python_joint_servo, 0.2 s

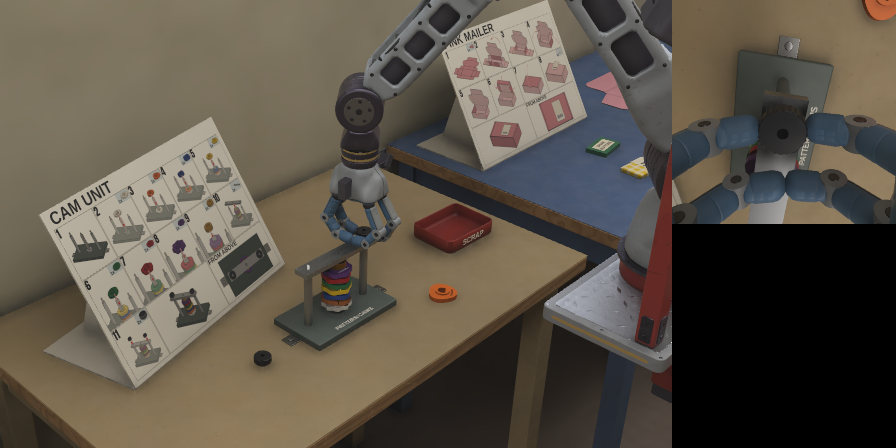R joints -40 30 111 0 40 -151, 684 328 906, 0 0 -100, -98 -19 0, 25, tips 19 -21 131, 18 20 132, -18 7 126, -18 -7 126. Torso joints 394. Base. Camera -291 1374 1746, 61 -62 -49, -71 -70 1
arm.servo_j([-0.691, 0.519, 1.934, 0.001, 0.691, -2.642])
arm.gripper.move(0.025)
arm.move_thumb(0.019, -0.021, 0.131)
arm.move_index(0.018, 0.020, 0.132)
arm.move_middle(-0.018, 0.007, 0.126)
arm.move_ring(-0.018, -0.007, 0.126)
torso.move(0.394)
base.move(0.000, 0.000, 0.000)

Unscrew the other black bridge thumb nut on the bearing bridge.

arm.servo_j([-0.678, 0.532, 1.914, 0.003, 0.698, -2.124])
arm.gripper.move(0.026)
arm.move_thumb(0.019, -0.022, 0.131)
arm.move_index(0.018, 0.021, 0.131)
arm.move_middle(-0.018, 0.008, 0.126)
arm.move_ring(-0.018, -0.008, 0.126)
